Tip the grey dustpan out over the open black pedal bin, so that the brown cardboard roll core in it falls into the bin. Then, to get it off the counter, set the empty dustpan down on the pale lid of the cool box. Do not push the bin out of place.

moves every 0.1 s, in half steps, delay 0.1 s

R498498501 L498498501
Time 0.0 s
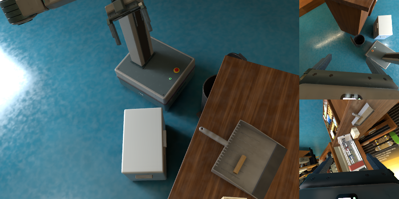C563 R465685393529550418594468513110e361672426 L596715567512590458401516505110e552665672

hold
R500500500502500499500
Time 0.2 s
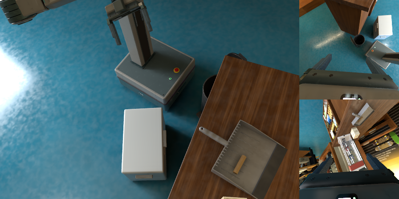C563 R465685393529550418594468513110e361672426 L596715567512590458401516505110e552665672

R503506496504502495500
R509512491510504493500
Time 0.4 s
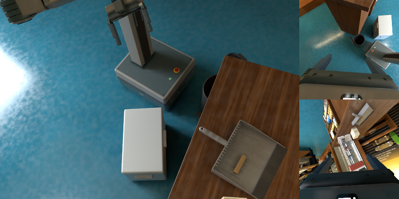C563 R465685393529550418594467513110e361671426 L596715567512590458401515505110e552665672

R516518487515504490500
R520524483520506487500
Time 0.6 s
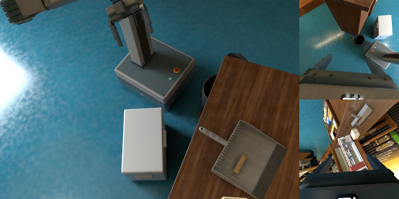C563 R467687392529553420593464510110e362669426 L596715567512590458401516505110e552665672

R526530480525508483500 L497498504
R528536477528512479500
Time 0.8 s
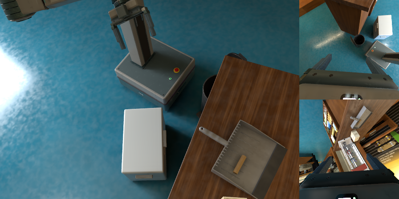C563 R469690390530557424591459505110e363667426 L596715567512590458401516505110e552665672

R533542472531514477500
R536546470535516476500 L498498501
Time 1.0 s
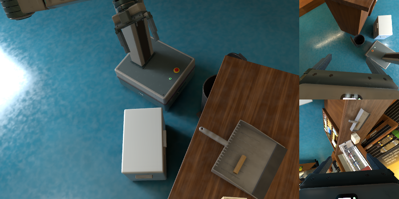C563 R472694387531562428588453497110e365664426 L596715567512590458401516505110e552666672

R541550466537520472500
R544554462539524471500
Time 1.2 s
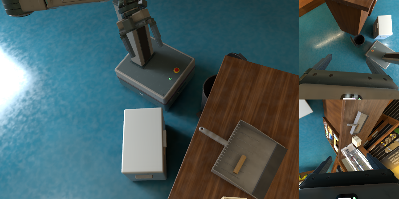C563 R476698384532567433584447487110e368660425 L596715567512590458401516505110e552665672

R544558459540530468500
R547560456541534466500
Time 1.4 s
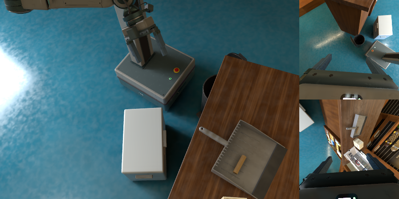C563 R480704380533572439577442473110e372655425 L596715567512590458401516505110e552665672

R551562454543536465500
R552566449544540462500
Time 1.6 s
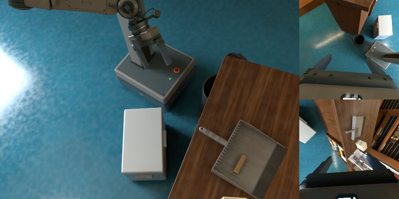C563 R485709376535576445566439457110e378651423 L596715567512590458401516505110e552665672

R553566446541542461500
R554568443541544461500
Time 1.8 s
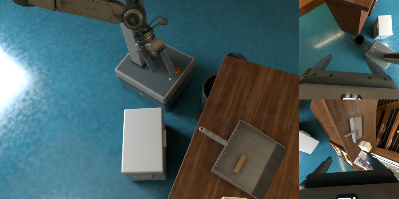C563 R490716371537579451552438441110e385647422 L596715567512590458401516505110e552665672

R556568442538546460500
R558568441536548461500
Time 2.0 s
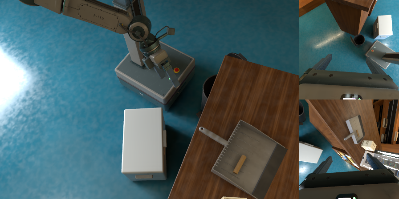C563 R495722366540580455536441427110e393645419 L596715567512590458401516505110e552665672

R558568441534548460500
R559568441532546461500
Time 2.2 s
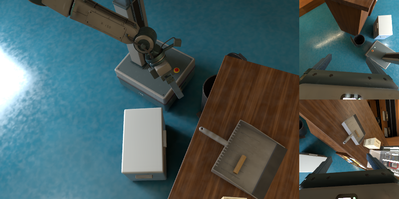C563 R500728360542580457517447417110e403644417 L596715567512590458401516505110e552665672

R558568441530544462500
R557568444528542463500
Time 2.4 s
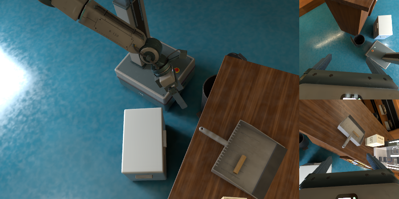C563 R506735355546579459500454411110e412644414 L596715567512590458401516505110e552665672

R556566447526540462500
R554564452522538464500
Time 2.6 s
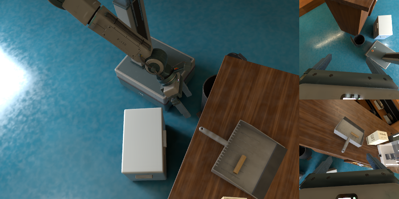C563 R511741350549577459484462409110e421646411 L596715567512590458401516505110e552666672

R552560456520534465500
R551558463519530468500
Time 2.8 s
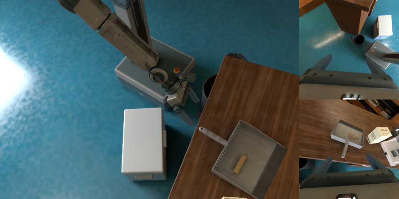C563 R516747346553574459470471409110e429648409 L596715567512590458401516505110e552666672

R548554467519526470500
R545550473517524471500
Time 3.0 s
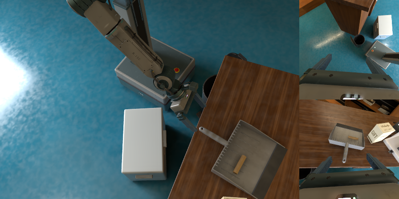C563 R519751343555572459462478410110e433650408 L596715567512590458401516505110e552666672

R538544478514520475500
R531538482513516478500
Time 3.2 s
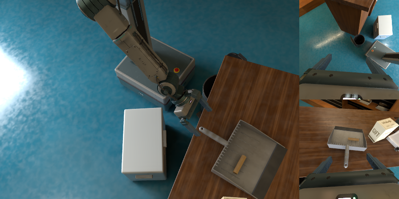C563 R524757340559569458453488413110e442655406 L596715567512590458401516505110e552666672

R527532486511514481500
R521528492508510485500
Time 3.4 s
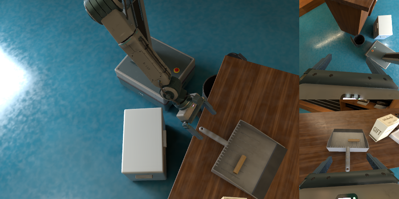C563 R527760339561567458448494415110e447658405 L596715567512590458401515505110e552666672

R515520495507508487500
R510512497504504491500
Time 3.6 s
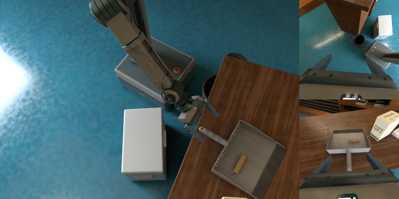C563 R529762338563565458446498416110e449660405 L596715567512590458401516505110e552666672

R504504500
hold
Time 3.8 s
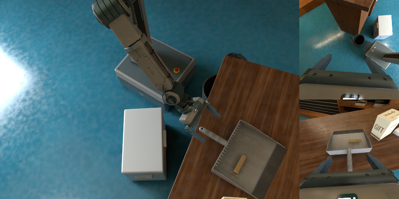C563 R530763338564564458445500416110e450661405 L596715567512590458401515505110e552666672

hold
hold
hold
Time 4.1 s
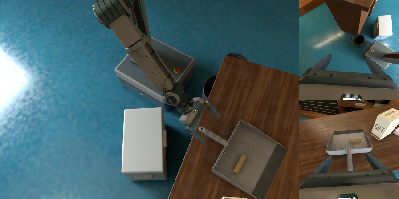C563 R530763338564564458445500416110e450661405 L596715567512590458401516505110e552666672

R498498501500502500500
R497496504
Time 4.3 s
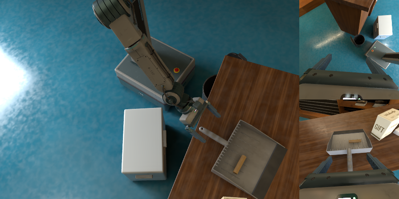C563 R530763338564564458445500417110e450661405 L596715567512590458401516505110e552666672

hold
R496496505
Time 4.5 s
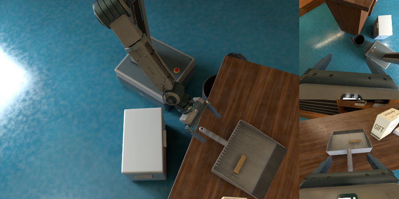C563 R530763338564564458444500417110e450661405 L596715567512590458401515505110e552666672

hold
hold
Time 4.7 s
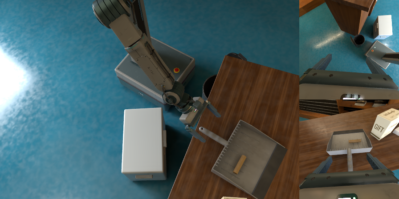C563 R529763338564564458444500417110e450661405 L596715567512590458401515505110e552666672

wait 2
R496496500
R487492496
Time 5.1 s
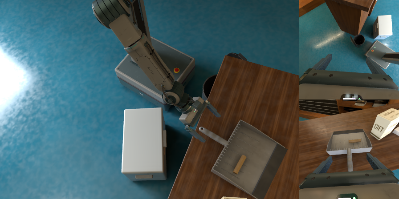C563 R529763338564564458444500417110e450661405 L596715567512590458401515505110e552666672

R474486489498502501500
R458480483
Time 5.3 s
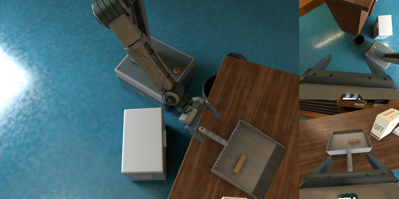C563 R528762338563565457444500417110e448661404 L596715567512590458401515505110e552666672

R444474479496504502500
R431470475496504502500
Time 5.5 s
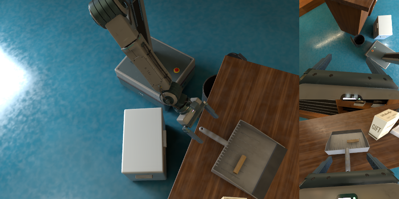C563 R526761336563565457444499417110e446660404 L596715567512590458401515505110e552666672

R421468473497506504500
R410470474497506504500
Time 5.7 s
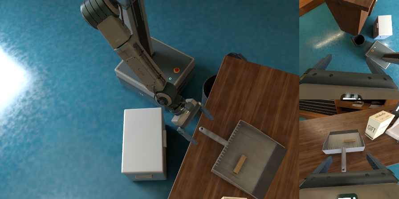C563 R519758333562564455443498418110e435660403 L596715567512590458401515505110e552666672

R404472475
R400476479498504501500
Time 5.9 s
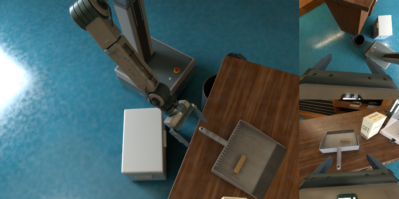C563 R511756331560565453441497419110e425660403 L596715567512590458401515505110e552666672

R400482484498504501500
R402488492
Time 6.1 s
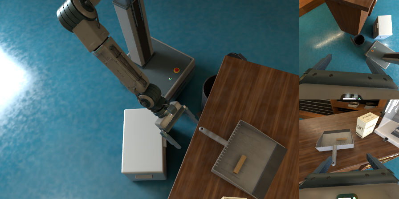C563 R502754329559565452440496420110e413663403 L596715567512590458401515505110e552666672

R408496500
R419504508500502500500
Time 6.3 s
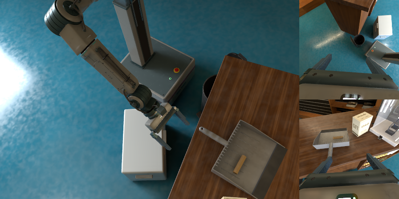C563 R493753328559565452440495420110e401668404 L596715567512590458401515505110e552666672

R430512513
R446516518499500498500
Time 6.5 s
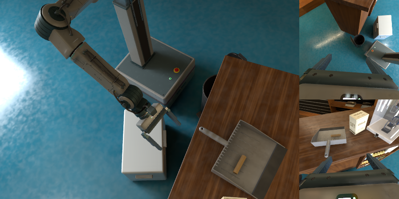C563 R486754328559565451439495421110e390675405 L596715567512590458401516505110e552666672

R461520524498496496500
R477522530500494496500
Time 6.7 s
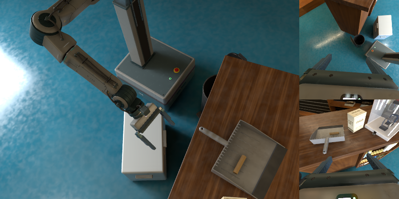C563 R481756330559564451439496421110e381685407 L596715567512590458401516505110e552665672

R491524531499492494500
R506522533497492495500e460618518
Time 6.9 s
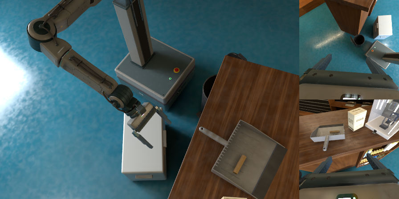C563 R480758332561564453441496419110e375696409 L596715567512590458401516505110e552665672

R518520536496492493500
R529514535495492494500
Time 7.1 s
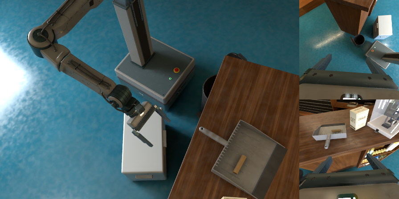C563 R480760335563562454443497418110e372706410 L596715567512590458401516505110e552665672

R536510536495492494500
R540506534495492494500
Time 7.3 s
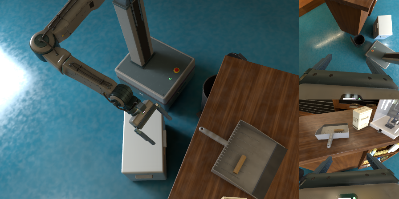C563 R483762338566560454445497417110e372717411 L596715567512590458401516505110e552665672

R540500529495494496500
R539498527497494495500
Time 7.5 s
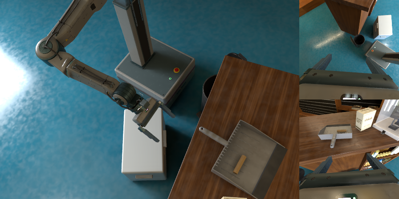C563 R487762341568558455447496415110e373725413 L596715567512590458401515505110e552665672

R535496525497494495500
R529496521
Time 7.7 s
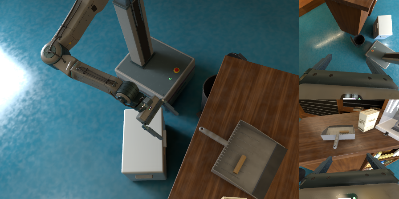C563 R490762343569557456448496414110e375732413 L596715567512590458401516505110e552665672

R522494516496496497500
R514494511
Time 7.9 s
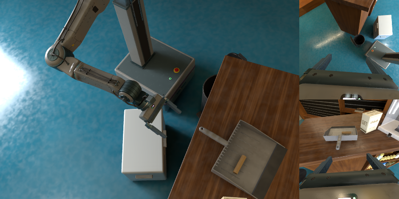C563 R493762344570556456449496414110e376736414 L596715567512590458401516505110e552665672

hold
hold
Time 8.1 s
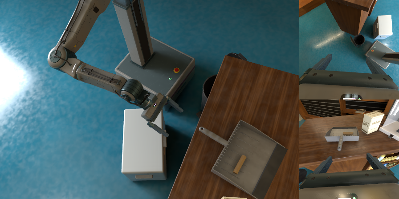C563 R494762345571556456450496413110e377737414 L596715567512590458401516505110e552665672

hold
R513502500500502500460
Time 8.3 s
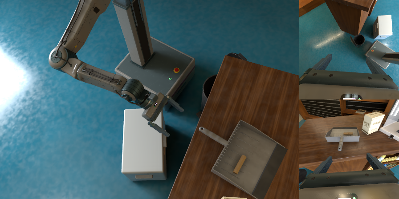C563 R495762345571555456450496413110e377737414 L596715567512590458401516505110e552665672

R534508496502504499460
R568514492503504501460
